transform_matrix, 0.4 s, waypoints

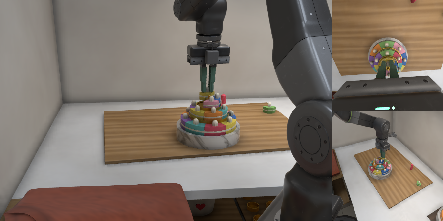R 482 -314 153, 0 1 -100, -70 -72 0, 10. Base. Camera -46 599 462, 56 -76 -34, -80 -59 0
matrix: 0.716 -0.698 -0.003 0.482 -0.698 -0.716 0.005 -0.314 -0.006 -0.002 -1.000 0.153; gripper: 0.010
base: 0.000 0.000 0.000

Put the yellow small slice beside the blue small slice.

matrix: 0.716 -0.698 -0.001 0.480 -0.698 -0.716 0.004 -0.312 -0.004 -0.002 -1.000 0.140; gripper: 0.000
